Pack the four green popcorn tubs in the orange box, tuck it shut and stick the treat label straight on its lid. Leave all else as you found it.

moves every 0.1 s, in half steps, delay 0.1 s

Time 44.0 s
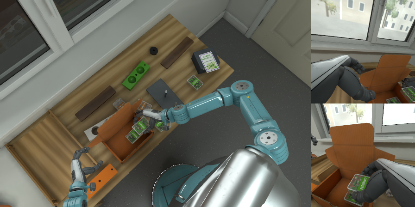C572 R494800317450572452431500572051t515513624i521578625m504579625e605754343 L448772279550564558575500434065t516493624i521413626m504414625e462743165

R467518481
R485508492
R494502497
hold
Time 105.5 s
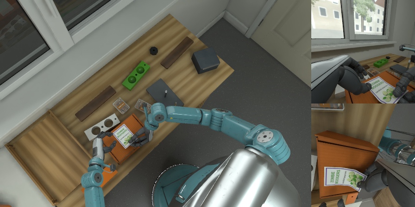C572 R486804300415533459548580464000t516542624i522552625m504552625e586772320 L464799303552570549551521416024t515473625i521434626m504434626e468764189

L555526534
R500500500499500499500 L540530523
L522528512
L510524505
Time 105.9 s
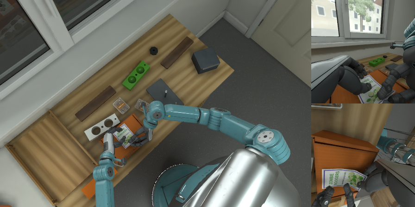C572 R486805300416534457551577461000t516542624i523552625m504552625e584771320 L474804310552570549551521416024t515473625i521434626m504434626e472768194

L503518500
L500514500
hold
Lt497502500
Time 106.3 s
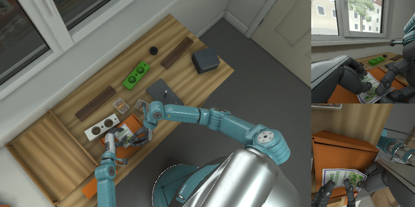C572 R486805300416534457551577461000t517542624i523552625m504551625e584771320 L475807310552570549551521417023t518471624i521434626m504434626e473769196

L501494499t496502500
L499484496t495502500
L484484485m500500499
L469494474t499501500
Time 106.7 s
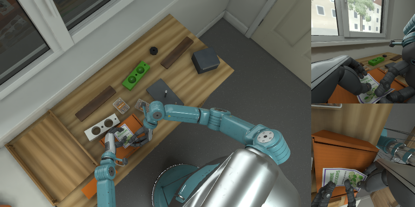C572 R486805300416534457551577461000t517542624i523552625m504552625e584771320 L475805309552570549551521416024t514473624i521434626m504434626e473769195

L475510479t501500500
L489520491
L499516499
L501510499
